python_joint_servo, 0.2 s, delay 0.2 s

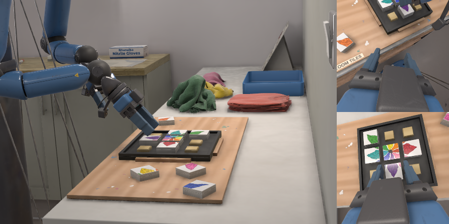R joints -18 -20 117 -13 -57 20, 449 -142 74, 67 1 -75, 1 -100 0, 58. L joints -46 -39 130 -7 -48 10, 284 34 99, 54 -43 -72, -62 -78 0, 70. Torso joints 751. Base. Camera 842 -1639 459, -21 95 -22, 98 21 -5
right.servo_j([-0.312, -0.346, 2.034, -0.232, -0.993, 0.355])
right.gripper.move(0.058)
left.servo_j([-0.803, -0.682, 2.274, -0.123, -0.833, 0.176])
left.gripper.move(0.070)
torso.move(0.751)
base.move(0.000, 0.000, 0.000)

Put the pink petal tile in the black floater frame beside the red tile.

right.servo_j([0.046, -0.258, 1.994, 0.220, -1.047, -0.324])
right.gripper.move(0.070)
left.servo_j([-0.802, -0.680, 2.273, -0.122, -0.834, 0.174])
